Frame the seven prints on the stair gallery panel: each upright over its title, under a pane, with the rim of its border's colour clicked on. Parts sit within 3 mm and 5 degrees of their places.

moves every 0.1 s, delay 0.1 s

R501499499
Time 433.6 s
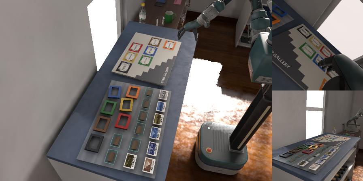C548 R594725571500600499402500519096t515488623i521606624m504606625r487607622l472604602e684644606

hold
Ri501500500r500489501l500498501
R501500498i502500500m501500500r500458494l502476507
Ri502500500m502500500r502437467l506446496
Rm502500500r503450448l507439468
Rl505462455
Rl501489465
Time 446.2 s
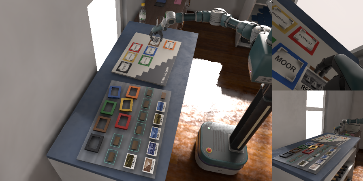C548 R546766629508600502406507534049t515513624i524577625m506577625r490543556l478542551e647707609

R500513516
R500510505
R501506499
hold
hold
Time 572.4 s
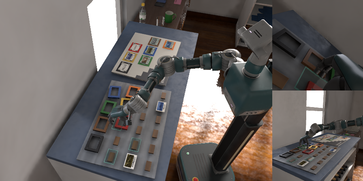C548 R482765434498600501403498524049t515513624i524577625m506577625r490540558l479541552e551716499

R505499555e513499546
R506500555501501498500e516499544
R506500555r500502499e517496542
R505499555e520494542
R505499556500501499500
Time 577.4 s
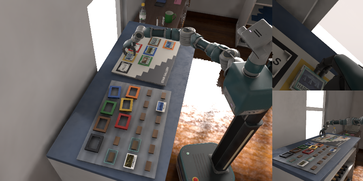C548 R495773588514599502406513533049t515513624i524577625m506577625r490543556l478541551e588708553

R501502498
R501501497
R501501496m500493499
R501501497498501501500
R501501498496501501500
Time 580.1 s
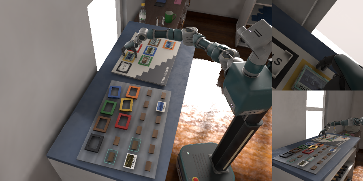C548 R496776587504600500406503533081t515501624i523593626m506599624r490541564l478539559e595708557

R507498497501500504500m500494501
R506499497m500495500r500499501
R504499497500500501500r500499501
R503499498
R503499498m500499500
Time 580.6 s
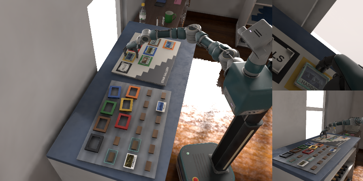C548 R498776587500600501405499533077t515501624i523593626m506593625r490540566l478540559e599706559

hold
hold
hold
R500499499
R499498499
R499494499
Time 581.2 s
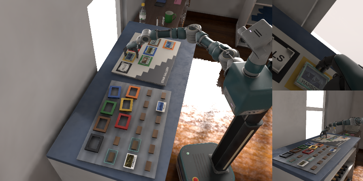C548 R497776587500600501405499533077t515501624i523593626m506592625r490540566l478540559e599706559

R501490499
R502488499
R501488499
R496491500
R492494501
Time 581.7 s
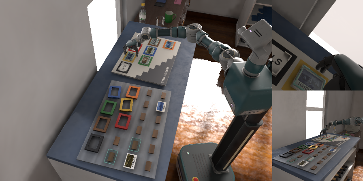C548 R496771587500600501406499533077t515501624i523593626m506592625r490540566l478540559e598705559

R494497500
hold
hold
hold
R496499494t500503500i501498500m500497500
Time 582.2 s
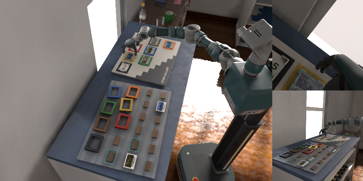C548 R495770588500600501405499533077t515501624i523593626m506592625r490540566l478540559e596706558

R489500488t500508500i501493500m500491500
R483500482t500512500i500489500m500488500
R481499481t500511500i500489500m500489500
R483499482t500504500i500496500m500495500
R487499486t500503500i500496500m500497500
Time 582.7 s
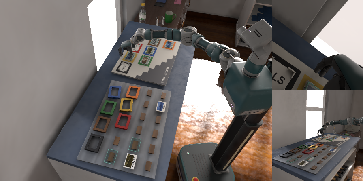C548 R486771580500600501405499533052t515513624i524581626m506579625r490540566l479540559e589708553

R494500491t500499500i500499500m501500500
Rt500504500i500497500m500497500r500500499
Rt500501500m500499500r500501500
R502499499t500503500i500498500m500498500
Rt500501500m500501500r500500501
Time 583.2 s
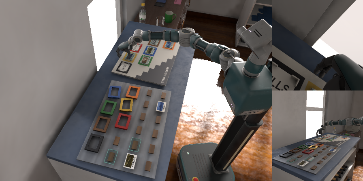C548 R484771578500600501405499533046t515516624i524577626m506577625r490541566l479540559e587709552

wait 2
R501503499
R501507499
R501509499
R501507499
R501504498
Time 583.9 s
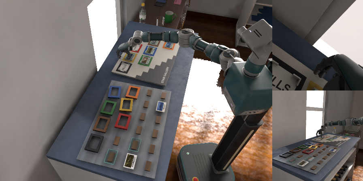C548 R483774579500600501405499533047t515516624i524577626m506578625r490540566l479540559e586710551

R502502498
R502501498
hold
hold
hold
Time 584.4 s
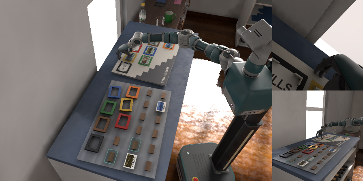C548 R483776578500600501405499533047t515516624i524577626m506578625r490540566l479540559e586711551

R502498499
R502498500
R502498501
R502499501
R503499501
R503499501
hold
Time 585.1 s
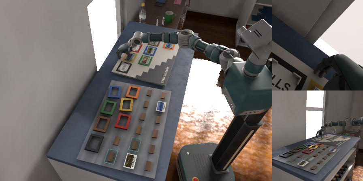C548 R484776579500600501405499533047t516516625i524577626m506578625r490540566l479540559e586711551

hold
hold
R502499498t498500500
R501498497t497500500
R501494497
R502490498
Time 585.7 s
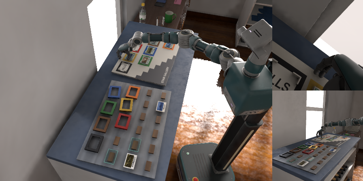C548 R483775579500600501406499533047t515515625i524577626m506578625r490540566l479540559e586710551

R502488499t498501499
R503488500
R510490505
R519494512
R528497520t497498500
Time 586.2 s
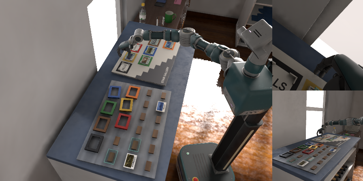C548 R486770581499600500405499533042t520520623i524577626m506578625r490540566l479540559e590708554

R532500525
R525502522t490492501
Rt482489502
Rt481493501
R501501503t482505500
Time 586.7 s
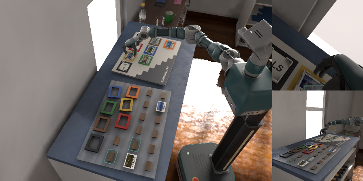C548 R496770589500600501406500534053t515509625i524577626m506578625r490540566l479540559e597707558

Rt496505500
Rt504505500
R502497496t506504500
R501498496
R499499495
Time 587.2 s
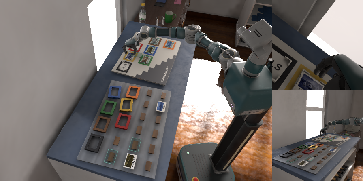C548 R495770588500600501406499533047t514516624i524577626m506578625r490540566l479540559e597707558

R499499495
hold
hold
hold
R501494499
R502490498
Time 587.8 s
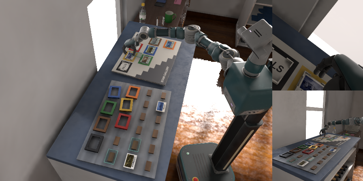C548 R494770587500600501405499533047t515516624i524577626m506578625r490540566l479540559e596707558

R510487498
R519487498
R525494499
R525503498500501500500
R517508498500501500500
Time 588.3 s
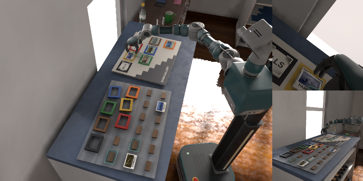C548 R502766587499600501406499533047t515516624i524577626m506578625r490540566l479540559e606702562

R507508499
hold
hold
hold
R502499498
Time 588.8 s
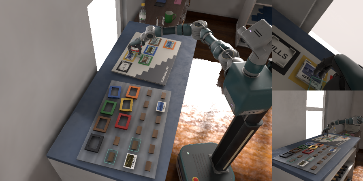C548 R504769586499600501406499533047t515516624i524577626m506578625r490540566l479540559e607702562

B501499500
B507496500
B517492500
B525489500
B523489500
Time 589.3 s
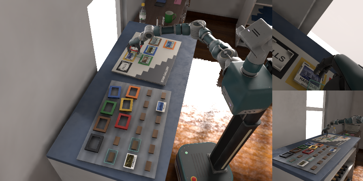C548 R499768589499600501406499534047t515516624i524577626m506578625r490540566l479540559e601702564

B512494500
hold
hold
hold
hold
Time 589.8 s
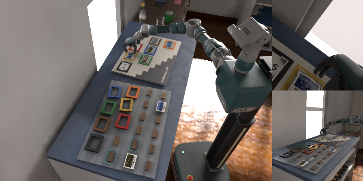C548 R496768590499600501406499534047t515516624i524577626m506578625r490540566l479540559e599702566

hold
hold
hold
hold
hold
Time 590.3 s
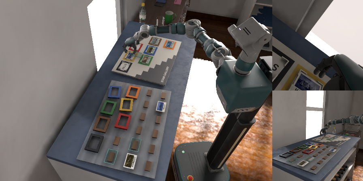C548 R495769590499600501406499533047t515516624i524577626m506578625r490540566l479540559e598702566

Ri500501500
Rt500498501i499504501m500496499
Rt500490501i497513501m499483490
Rt501483501i496518501m499469471
Rt501478498i493522497m500474461
Rt500483498m501485463
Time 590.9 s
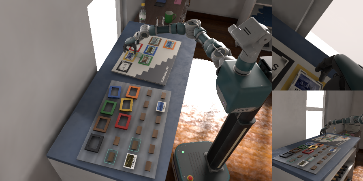C548 R495769590499600501406499533055t515503626i520595627m505552605r490540566l479540559e598702566

Rt500488497i496507497m501495482
Rt500495499m500498493
Rm500500496
hold
hold
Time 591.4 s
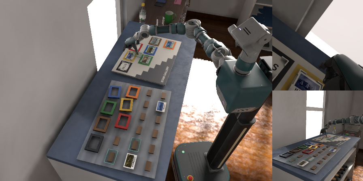C548 R495769590499600501406499533069t515488623i515601625m506543576r490540566l479540559e598702566

R501498499t500502500i500499500
R501497499t500507501i500494500
R501496498t500512501i500491500
R501495498t500513500i500493499
R502493499t500513494i500491491
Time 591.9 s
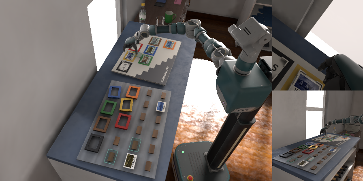C548 R495768590499600501406499533052t515500624i515591626m506544575r490540566l479540559e598702566

R502493499500501500500t500513487i500489485
R503494499500506501500t500510492i499494496r500500499
R505495499500512502500t500506498i500496500m500500498r500500498l500500499
R507496500500516502500t500501495i500499495m500500499r499500500l500499500
R508497501499518502500t500502495i501499497
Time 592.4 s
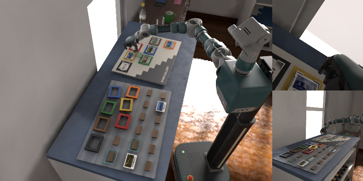C548 R497765590497600501412497548032t516515615i515579616m506544573r490540565l478539559e601700567

R508499500499518502500t500505496i501497499m500500498r500500498l501500499
R507499500500518502500t499498500i500501500m500500501r501500500l501500501
R507499500500519502500t500501501i500497498m501500500r500500499l501500500
R508498500499519502500t500496499i499503497m500500502r500500501l500500501
R508499500499518503500t500500499i500501500
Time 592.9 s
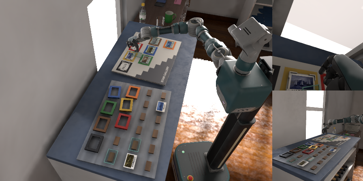C548 R500765591494600501433495575030t515515611i515578612m507544573r490540565l479539559e602700567

R508499500499518503500t500504499i500497500m500500498r500501498l500501498
R507499500499519502500t500499499i500501498m500500501r500500501l500500501
R507499500500519502500m500500501r500500501l500500501
R507500500500518502500
R508500499499518502500i500501500
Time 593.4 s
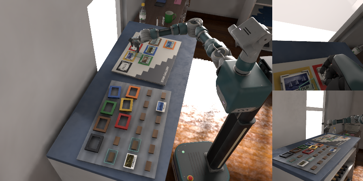C548 R503765591489599503463494593033t515514609i515580610m506544575r490540566l479539560e600701566

R507500499499518502500
R507501500500518502500
R507502500500517502500
R507502500499516502500
R506502500499514501500
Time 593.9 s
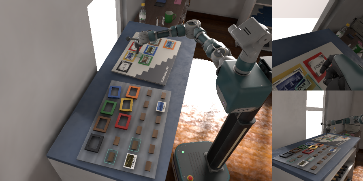C548 R506766592486599505495494600033t515514609i515580611m506544575r490540566l479539560e597703565

R505503499500513501500
R504504499500511501500
R504505500500508501500
R504505499500506501500
R503505499500504500500
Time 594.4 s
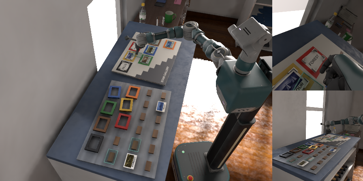C548 R508769592485599507514495599033t515514609i515580611m506544575r490540566l479539560e594705564

R502505499500502500500
R502505499
R501504499
R501503499
R501502499
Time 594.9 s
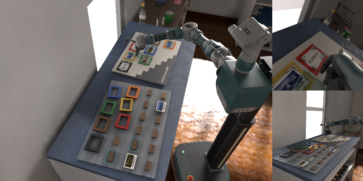C548 R508772592485599507515495599033t515514609i515580611m506544575r490540566l479539560e593706564

R501501499
R501500499
hold
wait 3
R502499501
R503500503
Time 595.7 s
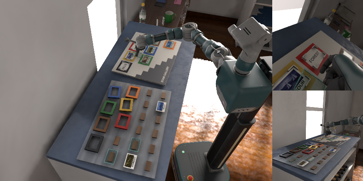C548 R508772592485599507515495599033t515514609i515580611m506544575r490540566l479539560e593706564

R504500503
R503499502
R502499500
hold
hold
R501503499498500501500
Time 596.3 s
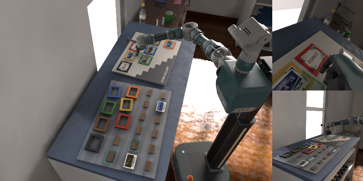C548 R509772594485599507515495599033t515514609i515580611m506544575r490540566l479539560e594706564

R500507499497500501500
R501507499498500501500
R501505498
R501502499
hold
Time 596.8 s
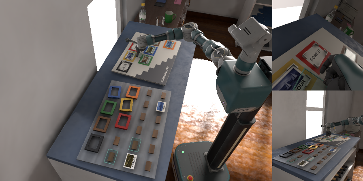C548 R509776593484599504515498599033t515514609i515580611m506544575r490540566l479539560e594707564

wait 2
R500503498500499500500t500498502i500501502
R500507498
R500507499i500501502e495501498
R501505499
R501502499
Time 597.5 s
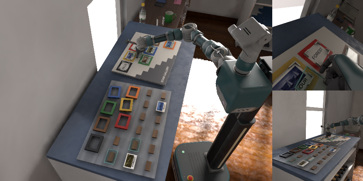C548 R508779593484599504514498599036t515512611i515582613m506544575r490540566l479539560e593707563

hold
hold
R501499498
Rt499500501
R501499498
hold
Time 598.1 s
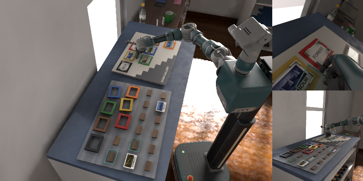C548 R508779593484599504514498599036t515512612i515582613m506544575r490540566l479539560e593707563

hold
R501499499t500498503i500502503
R501498499t500497504
R502498499
R501499498t500496502
Rt499496502
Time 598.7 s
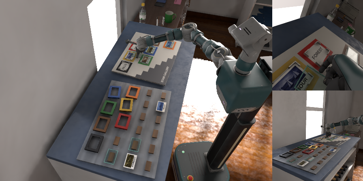C548 R509778593484599504515498599038t516511615i515584616m506544575r490540566l479539560e593707563

R501500498t499496501
hold
Rt499497500
Rt499501497i500498497
Rt500503500i500497500m500500499l500500499
R500501498t500507499i500493499m500500497r500500498l500500498
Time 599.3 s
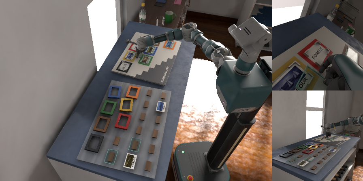C548 R508778593484599504514499599037t515510614i515582614m506544574r490540566l478539560e593707563

R501501499t501511498i501490498r500500497l501500497
R501502500t501510498m500500497r500500497
Rm500500497r500500497l501501497
Rm500500497r500500497
Rt501508499i501495499m500500497r500500497l500500498
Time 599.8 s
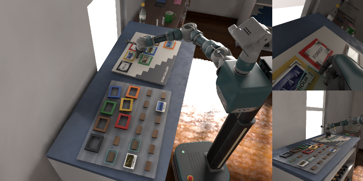C548 R508779593484599504514499599032t515513613i515578614m506544569r490540561l479540555e593707563

Rt500507499m500500497r500500497l500500498
Rt500506499i500497499m500500497l500500498
Rm500500497r500501497l500501498
R501499500m500500497l500501498
R501497499t500505499
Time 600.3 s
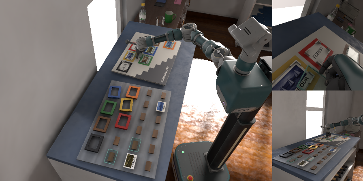C548 R508779593484599504514498599032t515514613i515579613m506544565r490541557l478541552e593707563

R501495499i501495499m500501498r499501499l500501499
R501492499
R501490499
R501493499r500502499
hold
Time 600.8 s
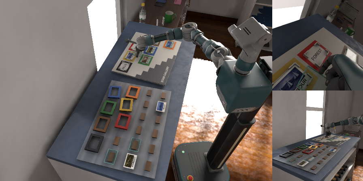C548 R508776593484599504514498599033t515514613i515579613m506545563r490542556l478542551e593706564

hold
R501498499
hold
R501496499
R501495499
R502494499
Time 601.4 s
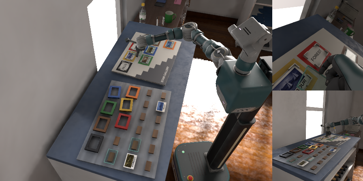C548 R508775593484599504514498599033t515514613i515579613m506545563r490543556l478542551e594706564

R502493499
R501493499
R501493499500499500500
R501493499
R500492499500498500500
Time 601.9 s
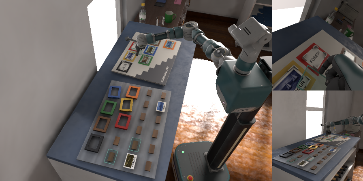C548 R508771593484599504514498599033t515514613i515579613m506545563r490543556l478542551e594705564

R500493499500497499500
R500493499500496499500
R499493498501495499500
R499493498501493499500
R498493498500491499500
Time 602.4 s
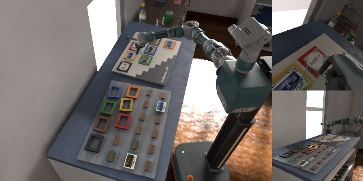C548 R507768593486599503505497600033t515514613i515579613m506545563r490543556l478542551e596704565

R498494499500490499500
R498494499500489498500
R497495498500487498500
R495495498500485498500
R495496498500483498500
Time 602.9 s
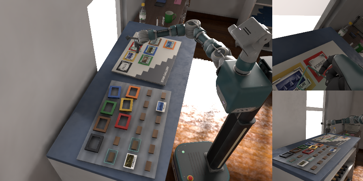C548 R505766592489599500482498598033t515514613i515579613m506545563r490543556l478542551e598702566

R495496498500482497500
R496497498500482497500
R495498498500482497500
R495498498500481497500
R494499498500481497500
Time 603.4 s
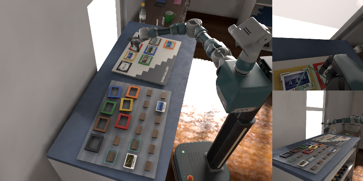C548 R502765591496600498450500586033t515514613i515579613m506545563r490543556l478542551e600701566

R495499498501481497500
R495500497501482497500
R495500497500482498500
R495501497500482498500
R495502498500483498500
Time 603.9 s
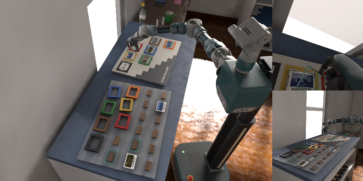C548 R499765591502600498423503564033t515514613i515579613m506545563r490543556l478542551e599701566

R496503498500485497500
R496503497500486498500
R497503497500488498500
R498504498500490498500
R499504498500491499500
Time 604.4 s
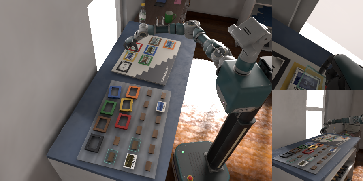C548 R496768590507600499410507544033t515514613i515579613m506545563r490543556l478542551e596703565

R499505498500493499500
R500505498500494499500
R500505498500495500500
R500505498500497500500
R500505499501498500500
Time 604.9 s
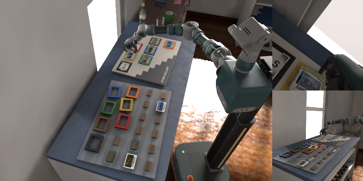C548 R496771590509600500406508534033t515514613i515579613m506545563r490543556l478542551e594705564

R501505499501498500500e493500499
R501505499
R501503499500500500500
R502505498
R502504499
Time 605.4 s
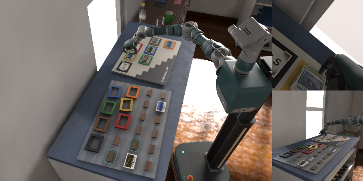C548 R495774590509600501406508533033t515514613i515579613m506545563r490543556l478542551e593705564

R502503499
R501502499
R501501498
hold
hold
